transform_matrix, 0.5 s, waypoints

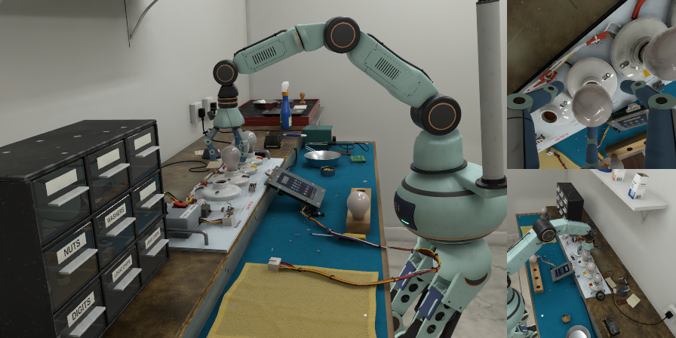R 598 -70 1029, 0 0 -100, -100 -8 0, 93, tips 0 -54 146, 48 28 146, -46 28 147. Base. Camera 694 1391 1385, -11 -96 -27, -99 12 -4
matrix: 0.080 -0.997 -0.002 0.598 -0.997 -0.080 0.000 -0.070 0.000 0.002 -1.000 1.029; gripper: 0.093; thumb: 0.000 -0.054 0.146; index: 0.048 0.028 0.146; middle: -0.046 0.028 0.147
base: 0.000 0.000 0.000

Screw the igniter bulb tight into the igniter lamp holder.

matrix: 0.080 -0.997 -0.002 0.598 -0.997 -0.080 0.000 -0.070 0.000 0.002 -1.000 1.060; gripper: 0.094; index: 0.048 0.028 0.147; middle: -0.047 0.028 0.147
